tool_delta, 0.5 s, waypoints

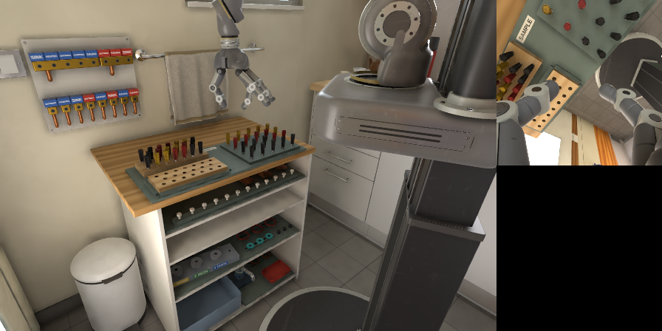R -48 260 986, 4 100 -2, 95 -5 -32, 52, tips 0 -39 176, 30 125 156, 0 37 178, -30 125 156. Base. Camera 485, 0 45 89, 100 -1 0

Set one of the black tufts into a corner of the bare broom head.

R606507525500497569501t500500500i500499500m500500500r500499500 B500500500
